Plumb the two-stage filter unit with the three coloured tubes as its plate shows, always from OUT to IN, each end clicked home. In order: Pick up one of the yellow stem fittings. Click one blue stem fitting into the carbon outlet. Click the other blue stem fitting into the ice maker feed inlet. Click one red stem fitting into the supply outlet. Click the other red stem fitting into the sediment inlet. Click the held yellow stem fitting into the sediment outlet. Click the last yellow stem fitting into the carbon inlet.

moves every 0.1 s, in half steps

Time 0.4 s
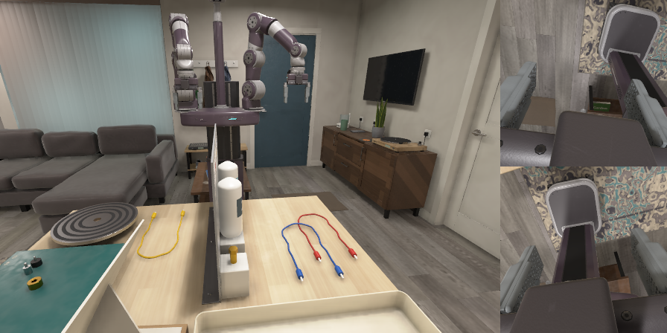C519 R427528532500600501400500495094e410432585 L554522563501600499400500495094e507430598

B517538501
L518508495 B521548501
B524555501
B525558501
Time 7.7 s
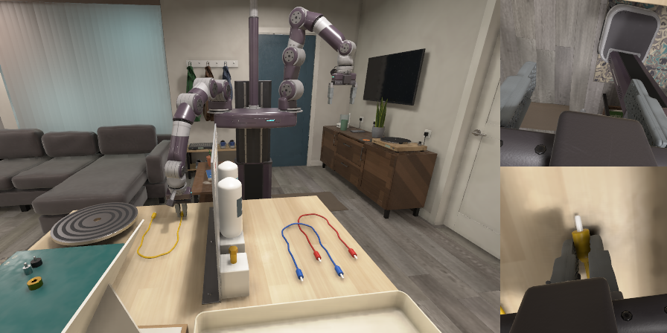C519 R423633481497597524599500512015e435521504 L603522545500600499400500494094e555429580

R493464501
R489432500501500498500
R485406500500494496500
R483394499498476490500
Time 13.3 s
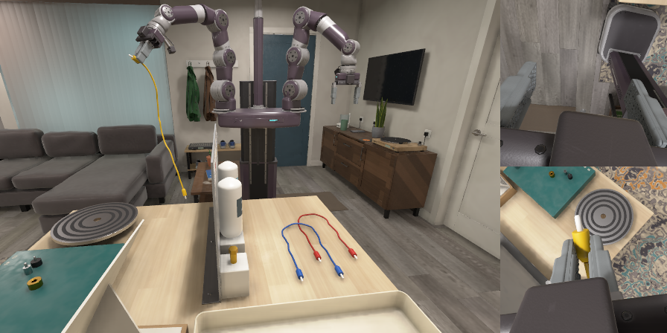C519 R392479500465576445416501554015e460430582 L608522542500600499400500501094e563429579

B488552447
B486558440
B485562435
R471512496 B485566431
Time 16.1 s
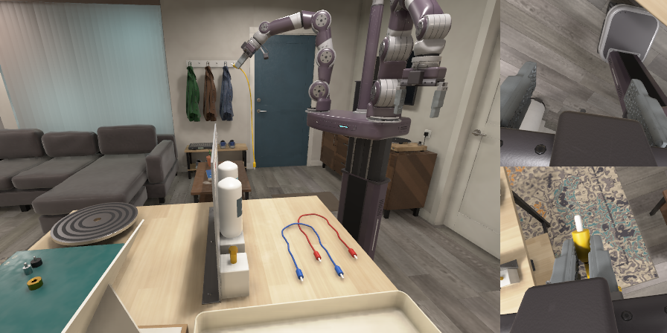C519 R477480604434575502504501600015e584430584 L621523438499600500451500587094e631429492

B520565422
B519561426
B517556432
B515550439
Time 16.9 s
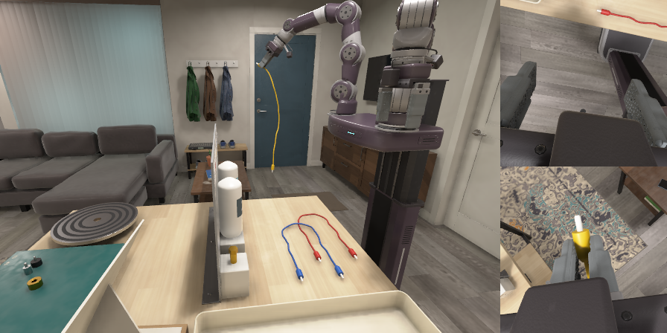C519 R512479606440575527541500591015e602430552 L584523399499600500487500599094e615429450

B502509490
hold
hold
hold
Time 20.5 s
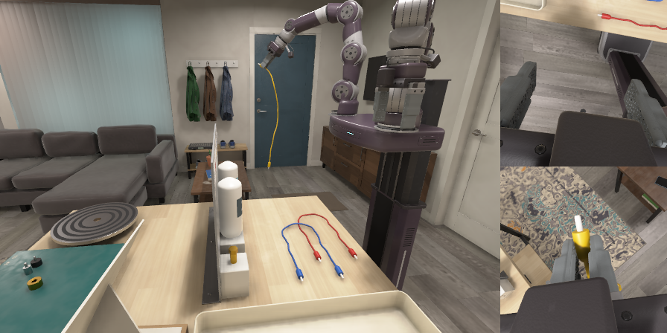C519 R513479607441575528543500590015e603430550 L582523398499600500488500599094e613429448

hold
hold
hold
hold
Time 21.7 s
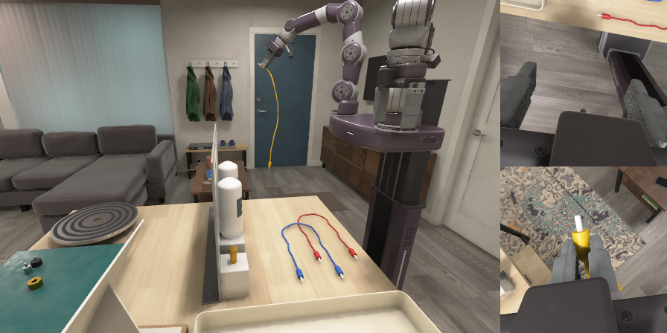C519 R513479607441575528543500590015e603430550 L582523398499600500488500599094e613429448

hold
hold
hold
hold
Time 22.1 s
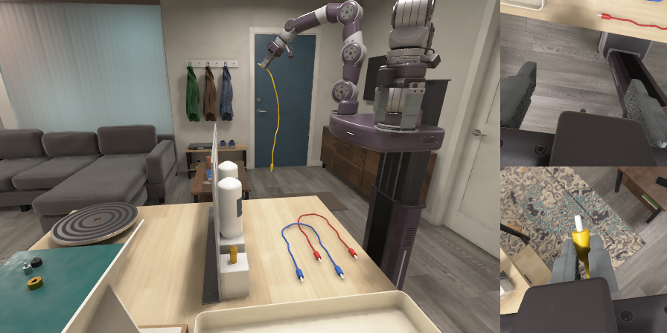C519 R513479607441575528543500590015e603430550 L582523398499600500488500599094e613429448

hold
hold
hold
hold
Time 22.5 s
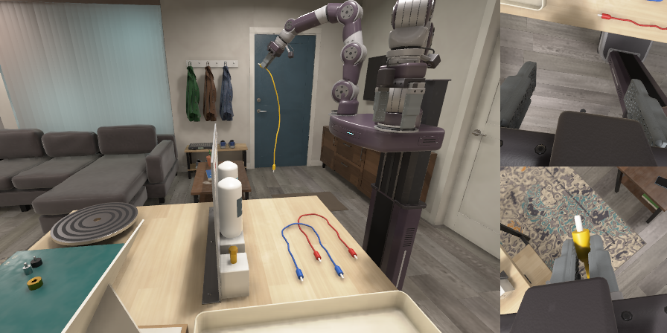C519 R513479607441575528543500590015e603430550 L582523398499600500488500599094e613429448

hold
hold
hold
hold
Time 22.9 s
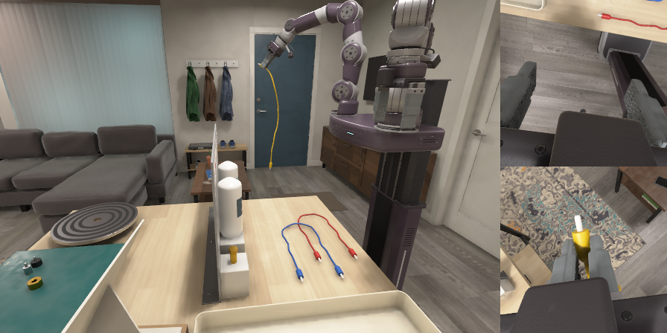C519 R513479607441575528543500590015e603430550 L582523398499600500488500599094e613429448

hold
hold
hold
hold
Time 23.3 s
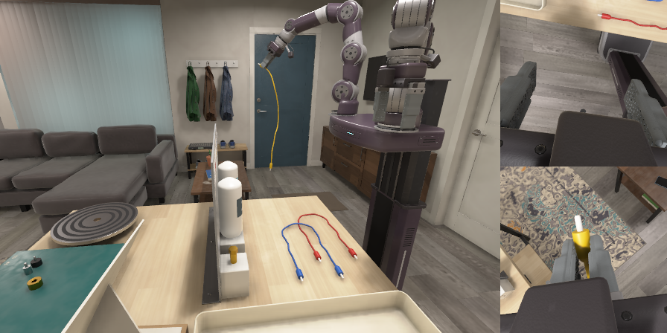C519 R513479607441575528543500590015e603430550 L582523398499600500488500599094e613429448

hold
hold
hold
hold
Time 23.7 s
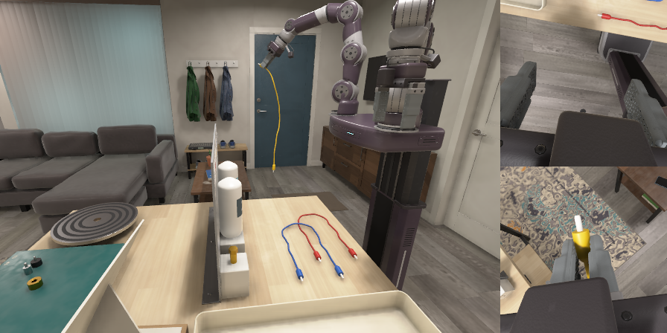C519 R513479607441575528543500590015e603430550 L582523398499600500488500599094e613429448

hold
hold
hold
hold
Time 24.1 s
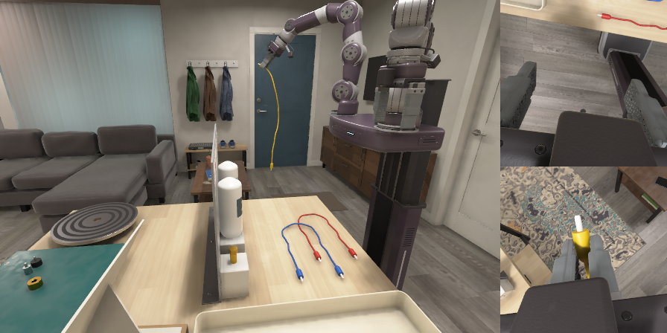C519 R513479607441575528543500590015e603430550 L582523398499600500488500599094e613429448

hold
hold
hold
hold
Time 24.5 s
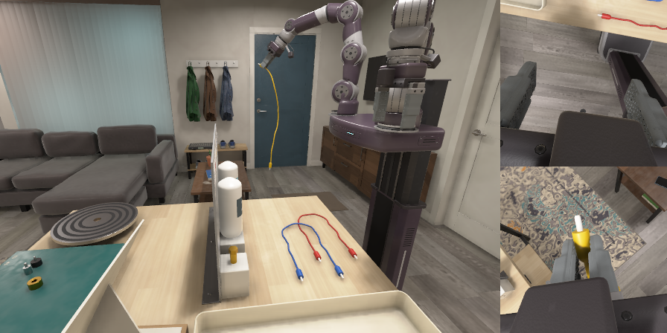C519 R513479607441575528543500590015e603430550 L582523398499600500488500599094e613429448

hold
hold
hold
hold
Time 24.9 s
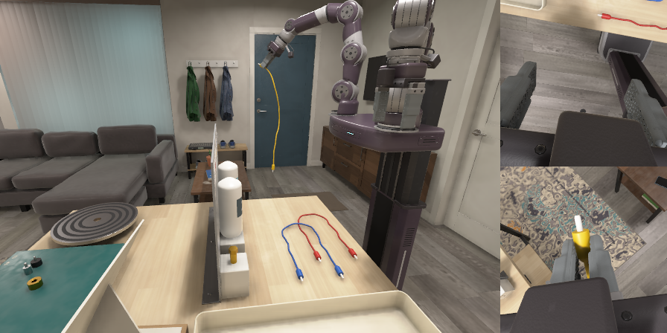C519 R513479607441575528543500590015e603430550 L582523398499600500488500599094e613429448

hold
hold
hold
hold
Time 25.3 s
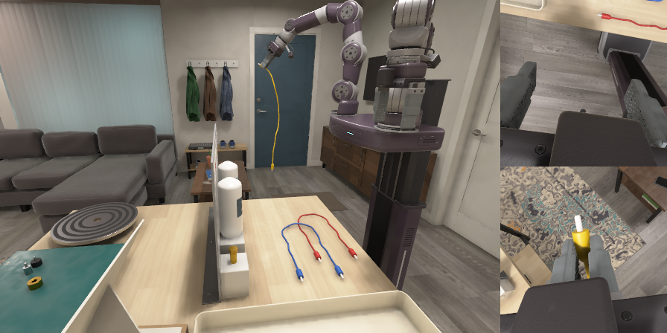C519 R513479607441575528543500590015e603430550 L582523398499600500488500599094e613429448

hold
hold
hold
hold
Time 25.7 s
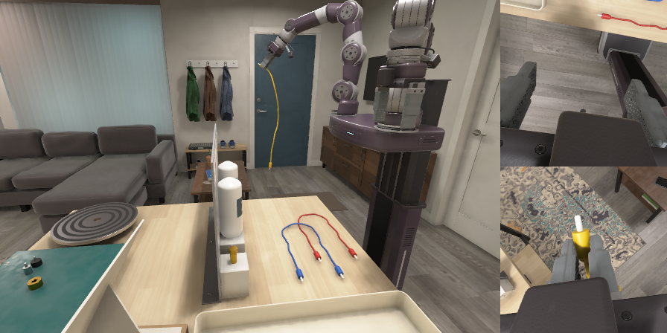C519 R513479607441575528543500590015e603430550 L582523398499600500488500599094e613429448

hold
hold
hold
hold
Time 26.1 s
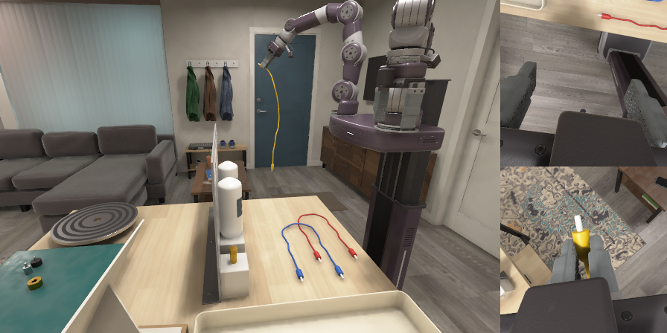C519 R513479607441575528543500590015e603430550 L582523398499600500488500599094e613429448

hold
hold
hold
hold
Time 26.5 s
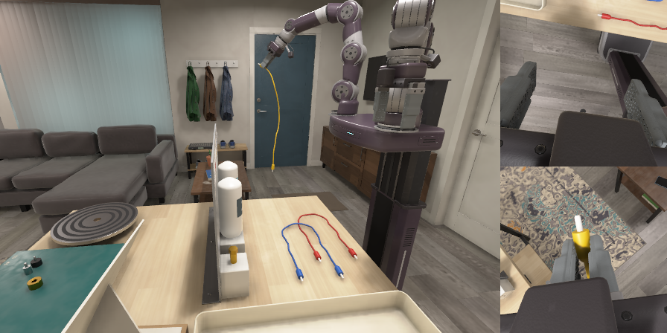C519 R513479607441575528543500590015e603430550 L582523398499600500488500599094e613429448

hold
hold
hold
hold
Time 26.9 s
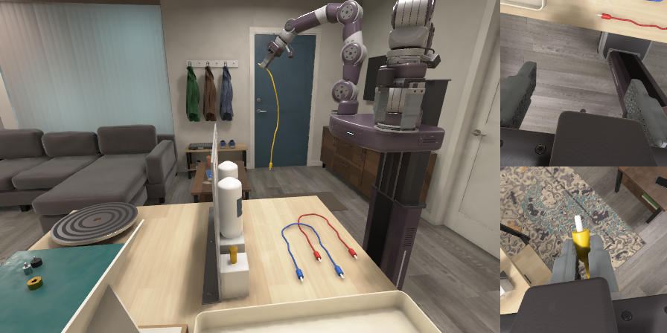C519 R513479607441575528543500590015e603430550 L582523398499600500488500599094e613429448

hold
hold
hold
hold
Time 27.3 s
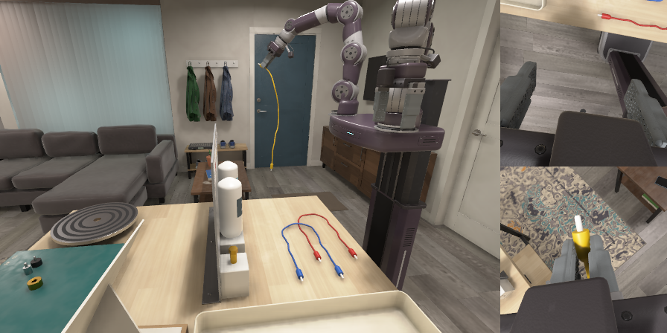C519 R513479607441575528543500590015e603430550 L582523398499600500488500599094e613429448

hold
hold
hold
hold
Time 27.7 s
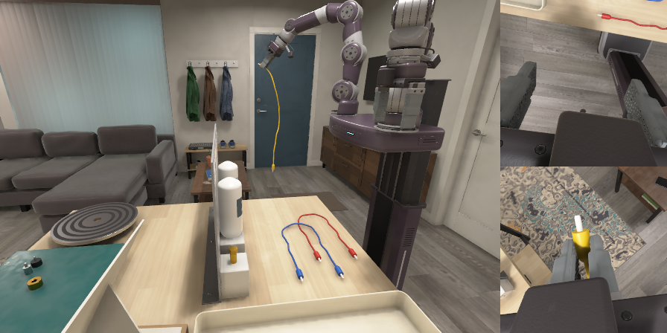C519 R513479607441575528543500590015e603430550 L582523398499600500488500599094e613429448

hold
hold
hold
hold
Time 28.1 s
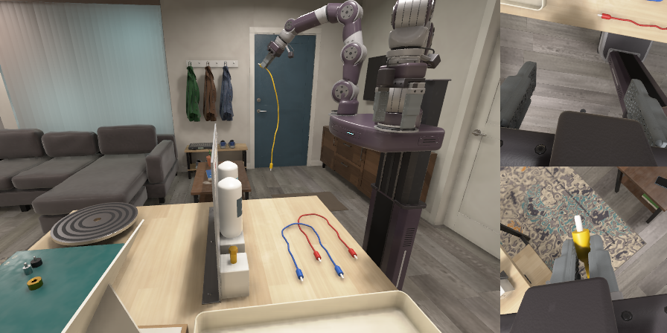C519 R513479607441575528543500590015e603430550 L582523398499600500488500599094e613429448

hold
hold
hold
hold
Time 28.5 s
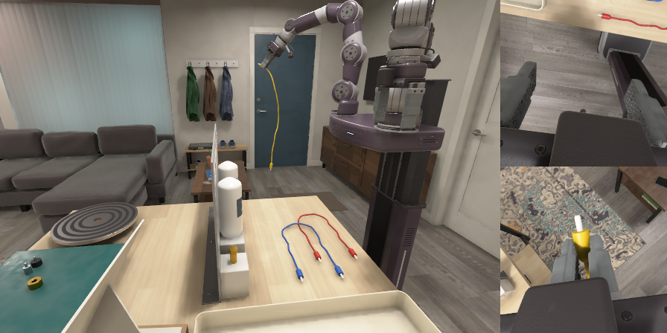C519 R513479607441575528543500590015e603430550 L582523398499600500488500599094e613429448

hold
hold
hold
hold
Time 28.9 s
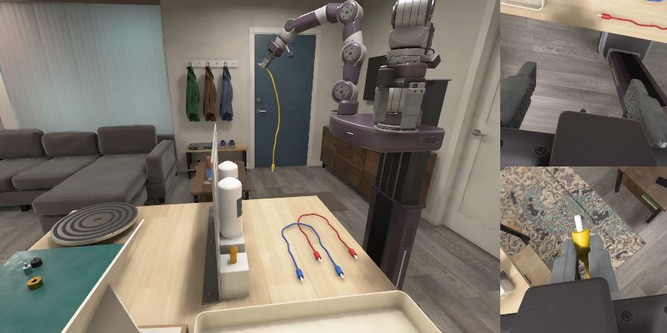C519 R513479607441575528543500590015e603430550 L582523398499600500488500599094e613429448

hold
hold
hold
hold
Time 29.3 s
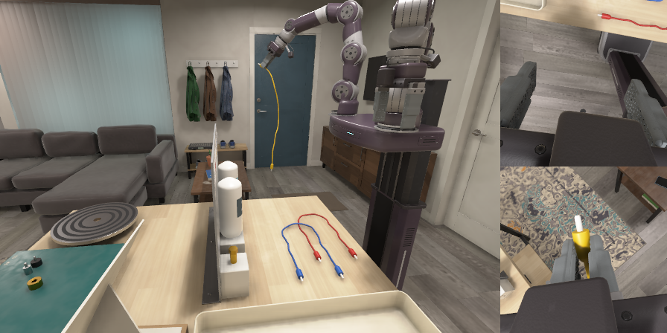C519 R513479607441575528543500590015e603430550 L582523398499600500488500599094e613429448

hold
hold
hold
hold
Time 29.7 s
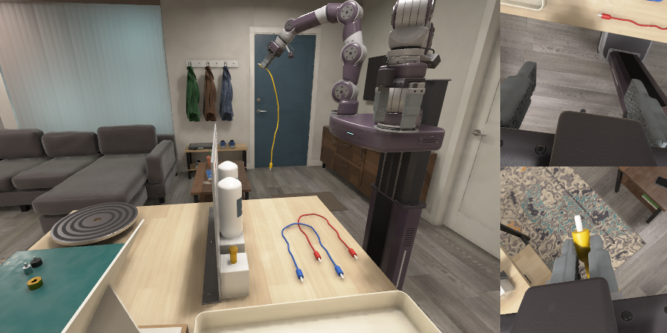C519 R513479607441575528543500590015e603430550 L582523398499600500488500599094e613429448

hold
hold
hold
hold
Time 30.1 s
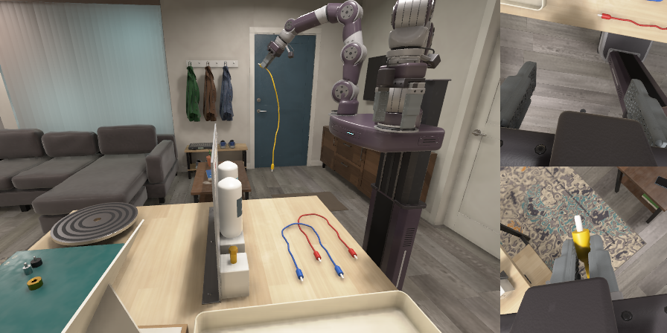C519 R513479607441575528543500590015e603430550 L582523398499600500488500599094e613429448

hold
hold
hold
hold
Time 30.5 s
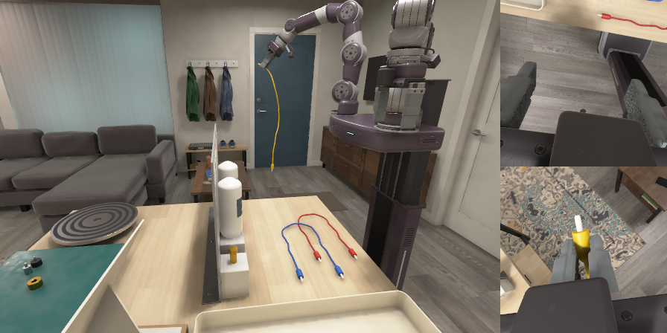C519 R513479607441575528543500590015e603430550 L582523398499600500488500599094e613429448

hold
hold
hold
hold
